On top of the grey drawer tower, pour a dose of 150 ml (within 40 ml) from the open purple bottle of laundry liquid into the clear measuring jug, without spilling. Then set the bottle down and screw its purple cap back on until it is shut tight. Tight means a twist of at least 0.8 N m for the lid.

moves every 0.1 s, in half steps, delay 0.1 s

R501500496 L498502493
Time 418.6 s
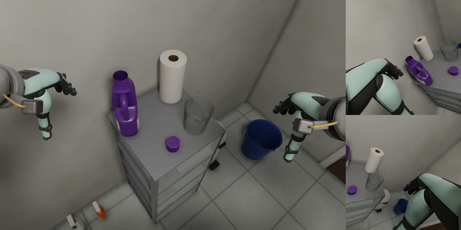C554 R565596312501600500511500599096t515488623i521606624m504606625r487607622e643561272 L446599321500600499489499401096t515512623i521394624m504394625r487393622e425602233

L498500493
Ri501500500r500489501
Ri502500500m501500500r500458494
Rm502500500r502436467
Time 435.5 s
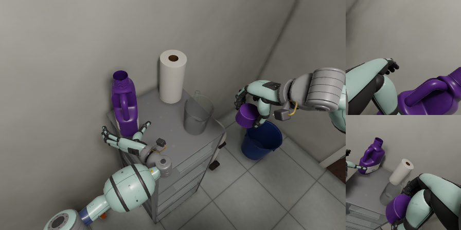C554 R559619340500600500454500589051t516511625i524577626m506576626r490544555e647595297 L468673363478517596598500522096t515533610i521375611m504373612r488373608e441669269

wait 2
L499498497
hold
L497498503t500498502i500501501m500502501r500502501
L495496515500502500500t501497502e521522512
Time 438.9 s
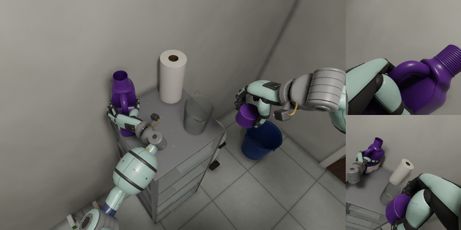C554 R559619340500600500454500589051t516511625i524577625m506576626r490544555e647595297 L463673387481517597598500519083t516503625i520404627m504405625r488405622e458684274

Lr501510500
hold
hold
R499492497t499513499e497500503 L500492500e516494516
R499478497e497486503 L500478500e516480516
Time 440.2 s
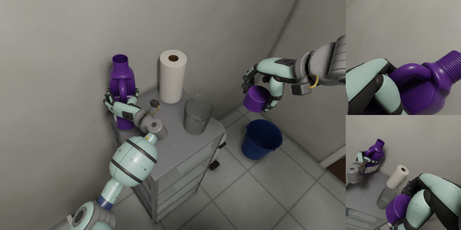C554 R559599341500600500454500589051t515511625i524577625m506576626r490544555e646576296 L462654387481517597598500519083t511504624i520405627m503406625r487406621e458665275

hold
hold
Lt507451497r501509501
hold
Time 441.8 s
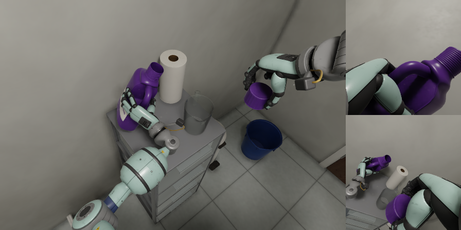C554 R559598341500600500454500589051t516511625i524577625m506576626r490544555e647574297 L480659385481510598584553511084t518505625i519405627m503407626r487408622e460665275

L539504490500506538500e519502517
L539504490498506537500t497451497r501505500e517502518
L539504490500506538500e517500518
Rt500513499 L537506491500504538500t495451496r501503500e519500519
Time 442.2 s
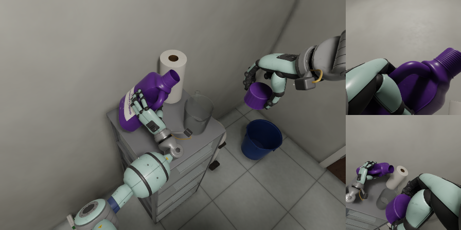C554 R559598341500600500454500589051t516511625i524577625m506576626r490544555e647574297 L489661385483507598568573507083t518505625i519406627m503408626r487409622e461665275

L537506490500504538500r501500500e517500518
L535506491499504534500
L528500493498504529500t496451496r500496500
L522496493500504525500
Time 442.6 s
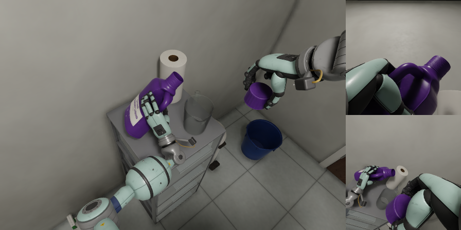C554 R559598341500600500454500589051t516511625i524577625m506576626r490544555e647574297 L496664384485504599551586504082t516505625i518406627m503409626r488408622e462665276

L515496493500502519500t495451496i503520502r499500500
L508496494501502511500t494451496r500506500
L504494493499502508500
L500492494499500508500t493451496r500500499
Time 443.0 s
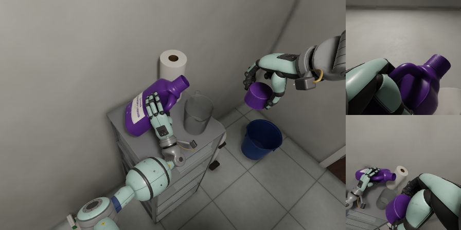C554 R559598341500600500454500589051t516511625i524577625m506576626r490544555e647574297 L498664384486504599544590503082t516505625i518406627m503409626r488410622e461665276

L500492494t493450496r500495500
L500492494502500507500
L502492494501500509500
L502490494502500513500t494451496i504520502r500506500
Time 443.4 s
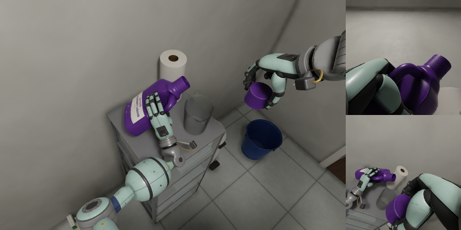C554 R559598341500600500454500589051t516511625i524577625m506576626r490544555e647574297 L498664384486504599543590503082t515505625i518406627m503409626r488406622e461665276

L503486492502502518500
L501484490504502520500
L504482489503502522500r500496500
L506482487504502527500
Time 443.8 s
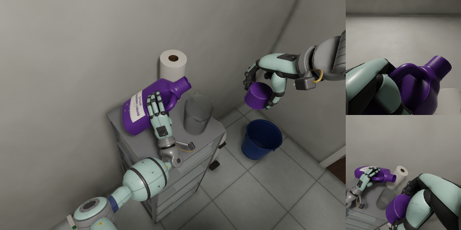C554 R559598341500600500454500589051t516511625i524577625m506576626r490544555e647574297 L498663383487500599533594504082t515505624i519406628m504409626r487409622e459663276

L506482487505502529500
L504484489505502529500t493451496i502519502r500506500
L504486489504502527500
L504486489504502527500
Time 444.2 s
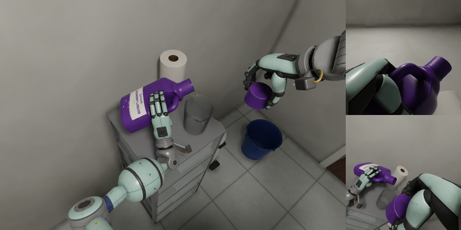C554 R559598341500600500454500589051t516511625i524577625m506576626r490544555e647574297 L499661381488496599519598506082t515505624i520406628m504409626r488409622e457661276

L504486489505502527500r500495500
L506486489505502529500
L506488489503502528500
L504490489504502527500m501512499r500506500
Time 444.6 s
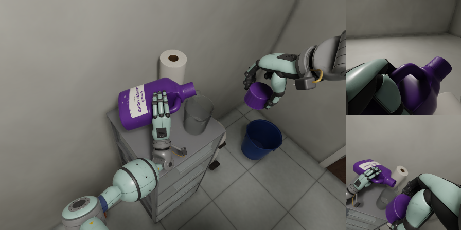C554 R559598341500600500454500589051t516511625i524577625m506576626r490544555e647574297 L500659380491492599503600508082t515505624i520406628m504409626r487406622e454659275

L504490489503502522500r500506500
L503492491504502520500
L503492491503502516500t493450496r500496500
L501492492502500511500
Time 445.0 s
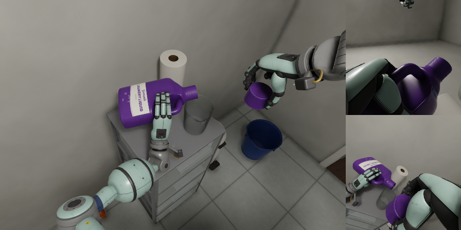C554 R559598341500600500454500589051t516511625i524577625m506576626r490544555e647574297 L501659379493489599490599510082t514505624i520406628m504409626r487409622e451656275

L502490494501500509500
Lt493451496i502518502r500506500
Rt499513499
hold
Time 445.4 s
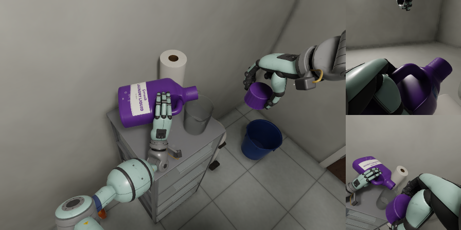C554 R559598341500600500454500589051t516511625i524577625m506576626r490544555e647574297 L501658379494489599488599510083t514505624i520406628m504409626r487410622e450656275

Lr500495499
hold
L500492494e515500518
L501492492r500502500e513500517
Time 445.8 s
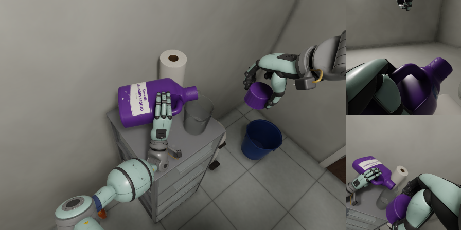C554 R559598341500600500454500589051t515511624i524577625m506576626r490544555e647574297 L501658379494489599488599510082t514505624i520406628m504409626r487406621e450656275

Lr500506501e514502515
L502492494
Lr500498500
Rt502513499
